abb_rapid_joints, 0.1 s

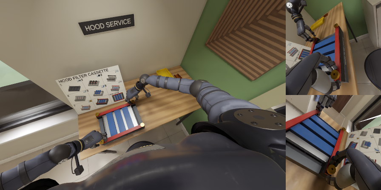R joints 48 31 -74 82 86 -53 -56, 477 -58 86, 0 -1 -100, -5 100 -1, 32, tips 15 23 124, 24 70 125, 6 70 125, -10 40 65, -21 39 59. L joints 13 75 -72 128 33 -24 5, 257 205 87, 0 0 -100, -47 89 0, 31, tips 15 -24 124, 24 -70 126, 7 -70 125, -10 -41 66, -22 -39 59. Torso joints 929. Base. Head -18 58. Camera 115 -21 746, 50 -16 -85, -31 -95 0
T_ROB_R: MoveAbsJ [48.0,31.2,-74.5,82.3,86.4,-53.4,-56.0], vmax, fine, tool0;
T_ROB_R: g_MoveTo 32.1;
T_ROB_R: Set_thumb [15.2,23.1,124.5];
T_ROB_R: Set_index [24.2,70.2,125.3];
T_ROB_R: Set_middle [6.4,70.3,125.3];
T_ROB_R: Set_ring [-10.0,40.1,65.5];
T_ROB_R: Set_little [-21.3,38.7,59.2];
T_ROB_L: MoveAbsJ [13.3,74.5,-71.6,127.9,32.7,-24.2,5.3], vmax, fine, tool0;
T_ROB_L: g_MoveTo 31.4;
T_ROB_L: Set_thumb [15.2,-23.8,124.2];
T_ROB_L: Set_index [23.9,-70.3,125.7];
T_ROB_L: Set_middle [6.9,-70.3,125.2];
T_ROB_L: Set_ring [-10.2,-40.7,65.5];
T_ROB_L: Set_little [-21.6,-39.5,59.2];
Set_torso [928.8];
Set_base [0.0,0.0,0.0];
Set_head [-18.1,58.0];

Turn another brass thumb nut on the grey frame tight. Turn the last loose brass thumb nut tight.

T_ROB_R: MoveAbsJ [50.2,27.3,-74.3,75.3,93.3,-62.9,-74.0], vmax, fine, tool0;
T_ROB_R: g_MoveTo 31.8;
T_ROB_R: Set_thumb [15.4,23.2,124.5];
T_ROB_R: Set_index [24.2,69.6,125.3];
T_ROB_R: Set_middle [6.4,69.8,125.5];
T_ROB_R: Set_ring [-10.0,40.1,65.7];
T_ROB_R: Set_little [-20.7,38.6,59.1];
T_ROB_L: MoveAbsJ [-2.1,72.4,-58.9,130.9,9.2,-30.8,33.7], vmax, fine, tool0;
T_ROB_L: g_MoveTo 31.6;
T_ROB_L: Set_thumb [14.4,-24.0,124.2];
T_ROB_L: Set_index [23.2,-70.6,125.7];
T_ROB_L: Set_middle [6.8,-70.0,125.2];
T_ROB_L: Set_ring [-10.2,-40.2,65.8];
T_ROB_L: Set_little [-21.7,-39.7,59.2];
Set_base [-0.1,0.0,0.0];
Set_head [-18.2,57.9];
